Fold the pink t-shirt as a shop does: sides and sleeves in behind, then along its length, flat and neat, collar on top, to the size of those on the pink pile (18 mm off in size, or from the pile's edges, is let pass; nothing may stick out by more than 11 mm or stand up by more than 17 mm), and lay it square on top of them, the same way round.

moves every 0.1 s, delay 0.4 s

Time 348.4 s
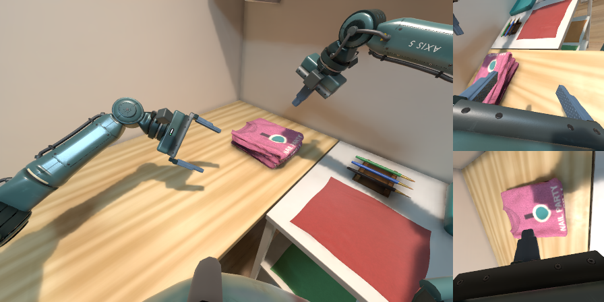C538 R555550375474588540562547437000e610516292 L490572340584554502460564434110e398567285

L505497514511493501500
L506497516512492501500
L507497516512492502500
L509498517511492502500
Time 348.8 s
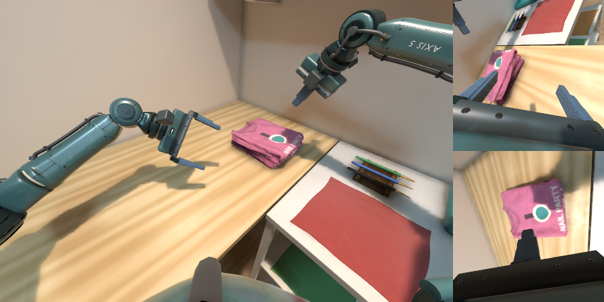C538 R555550375474588540562547437000e610516292 L490571343583554512463570439110e397566284

L510499518511493501500
L511500519512493501500
L511500520512492502500
L512499521512492502500
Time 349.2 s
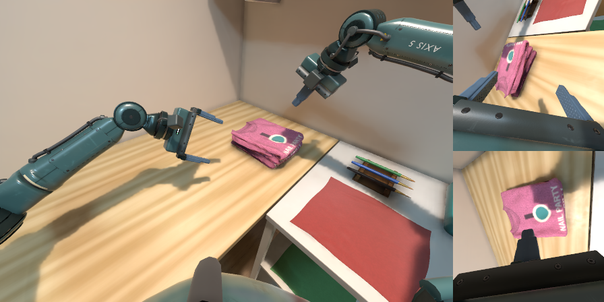C538 R555550375474588540562547437000e610516292 L492570348580553528468578446110e397566284

L513500521512492501500
L513500522512492501500
L514501522511493501500
L516502524507495501500
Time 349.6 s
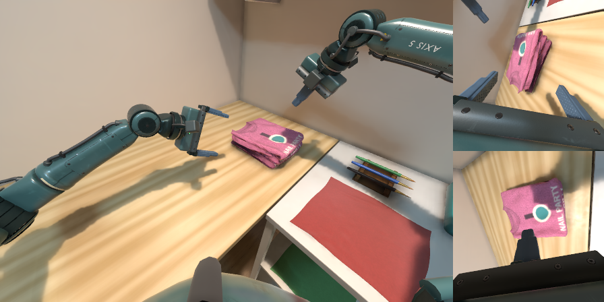C538 R555550375474588540562547437000e610516292 L497569357574547547471586459110e401567287

L517504525
L518505525501499500500
L517507523
L515508519
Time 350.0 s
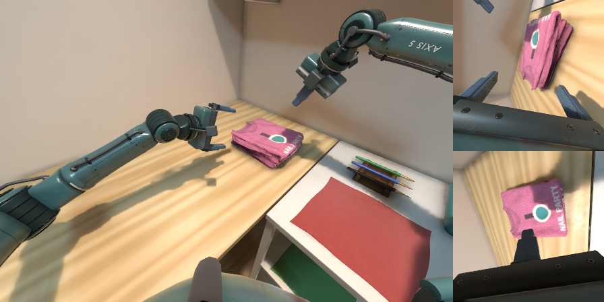C538 R555550375474588540562547437000e610516292 L503569367568539563473592471110e408569290

L512506515
L507503509
hold
hold
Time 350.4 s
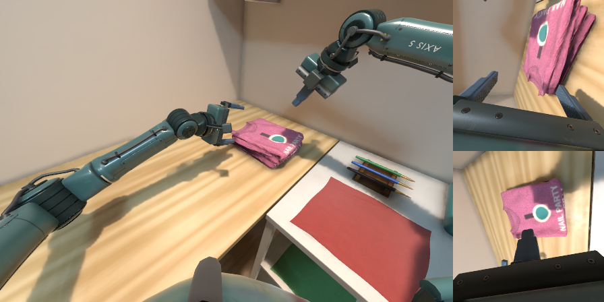C538 R555550375474588540562547437000e610516292 L510571377566538565473593473110e418569295

hold
L500501500
L500502501
L501503501
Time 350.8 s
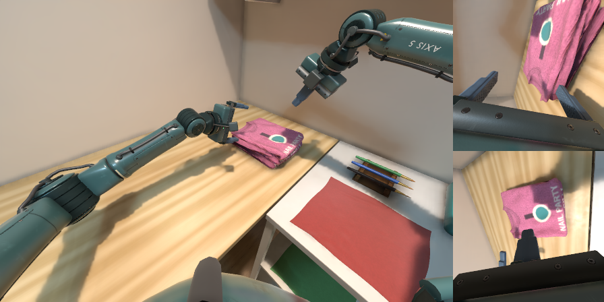C538 R555550375474588540562547437000e610516292 L514573382566538565473593473110e423568297

L502504502
L503505502
L503505502
L502505503
L502504503
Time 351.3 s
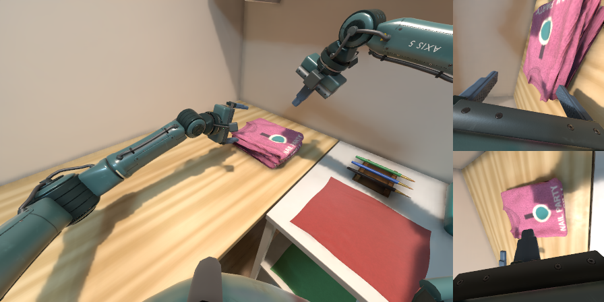C538 R555550375474588540562547437000e610516292 L514573382566538565473593473110e423568297

L503504503501500500500
L504503503
L503503504
L503502504
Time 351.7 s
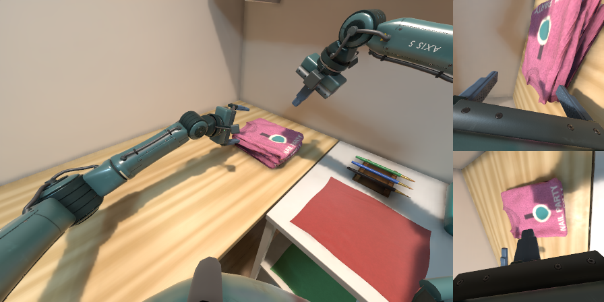C538 R555550375474588540562547437000e610516292 L515576383566538565473593473110e424569297

L504501504
L504500504
L504500504
L504500504
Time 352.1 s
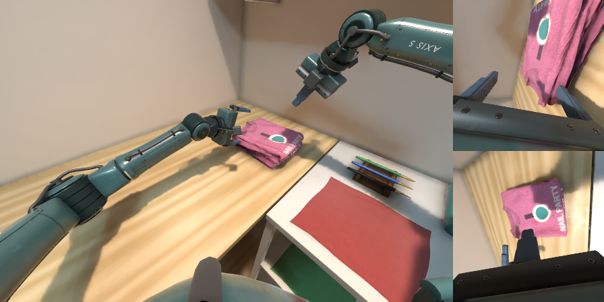C538 R555550375474588540562547437000e610516292 L516577385566537565473593474110e426569298

L504500504
L504500504
L504500504
L504500503
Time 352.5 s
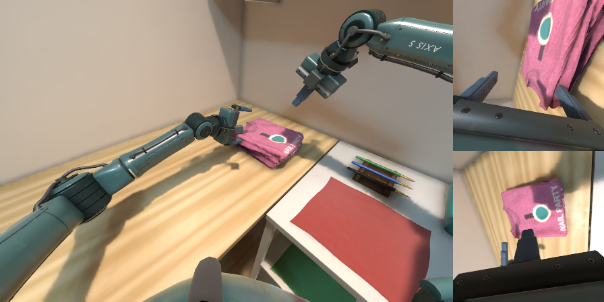C538 R555550375474588540562547437000e610516292 L518577386566537565473593474110e428569299

L503500503
L502499502
hold
hold
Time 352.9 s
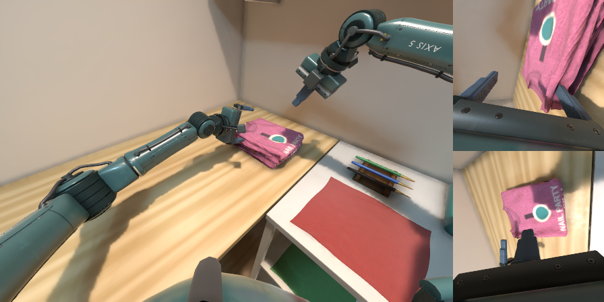C538 R555550375474588540562547437000e610516292 L520577388566537565473593474110e431568300

hold
hold
hold
hold
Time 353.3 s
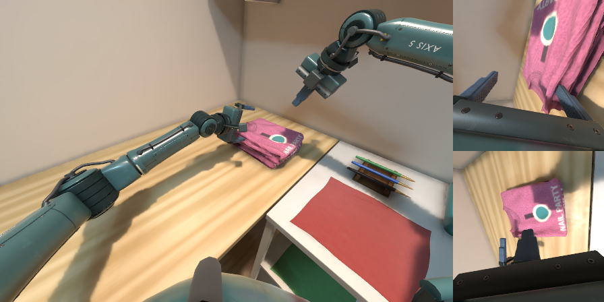C538 R555550375474588540562547437000e610516292 L521577389566537565473593474110e432567300

L500501500
hold
L500502500
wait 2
L500501500
L500502500
hold
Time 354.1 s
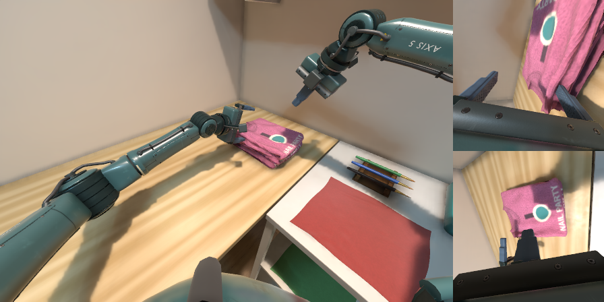C538 R555550375474588540562547437000e610516292 L521578389566537565473593474110e432568300

L500502501
hold
L501502500
L502501501
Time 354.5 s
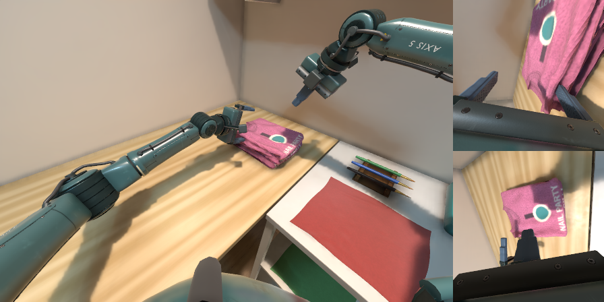C538 R555550375474588540562547437000e610516292 L521578389566537565473593474110e432568300

L502501502
L502501502
L503501503
L503501503
